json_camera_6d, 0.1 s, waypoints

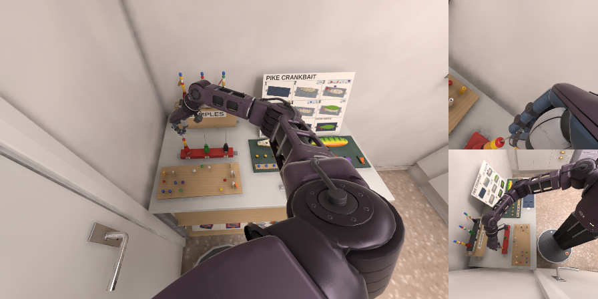R -170 -72 666, 0 59 81, -100 -1 1, 0, tips 13 34 105, 20 43 106, 6 45 106, -9 34 51, -18 34 47. Base. Head -34 54. Camera 669, 0 -59 -81
{"arm": {"position": [-0.170, -0.072, 0.666], "rotation": [-0.014, 0.809, -0.588, -1.000, -0.010, 0.011], "gripper": 0.000, "thumb": [0.013, 0.034, 0.105], "index": [0.020, 0.043, 0.106], "middle": [0.006, 0.045, 0.106], "ring": [-0.009, 0.034, 0.051], "little": [-0.018, 0.034, 0.047]}, "base": [0.000, 0.000, 0.000], "head": [-0.592, 0.942]}

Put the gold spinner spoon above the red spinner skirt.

{"arm": {"position": [-0.169, -0.072, 0.666], "rotation": [-0.019, 0.809, -0.587, -1.000, -0.013, 0.015], "gripper": 0.000, "thumb": [0.013, 0.039, 0.103], "index": [0.019, 0.041, 0.105], "middle": [0.005, 0.041, 0.104], "ring": [-0.009, 0.034, 0.051], "little": [-0.017, 0.033, 0.047]}, "base": [0.000, 0.000, 0.001], "head": [-0.592, 0.942]}
